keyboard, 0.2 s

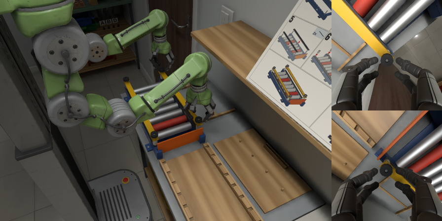R 105 682 702, 8 99 10, -94 4 34, 39, tips 18 -27 147, 18 28 147, -18 27 147, -18 -27 147. L -47 683 1071, 2 100 6, -94 0 34, 39, tips 19 27 146, 18 -27 147, -18 -27 147, -18 27 147. Base. Camera 799, -3 68 73, 100 5 0

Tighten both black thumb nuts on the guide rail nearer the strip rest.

R> a8 k2 q25 l1 L> a7 f1 q25 x1
